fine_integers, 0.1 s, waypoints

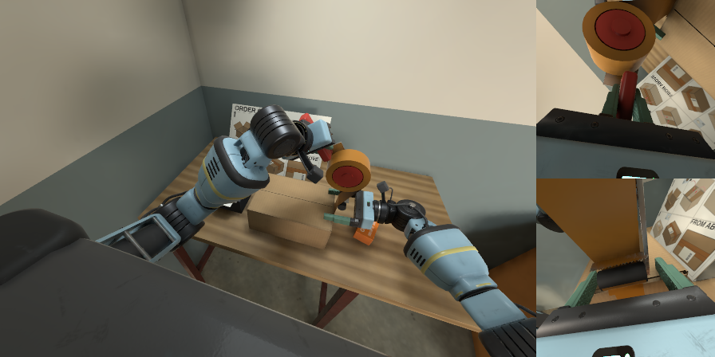R 545 -38 126, 3 99 -15, 100 -3 0, 98. L 553 23 322, 73 -42 -54, 0 79 -61, 22. Base. Camera 112 26 611, 68 23 -69, 32 -95 0
54521,-3781,12611,-13426,-13069,-11510,9800,55320,2323,32210,-3299,22168,-7596,2189,0,0,0

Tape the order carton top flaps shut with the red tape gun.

54445,-3934,11844,-13613,-13252,-11329,9800,55197,5103,29286,-3248,22155,-7513,1227,10,-3,1
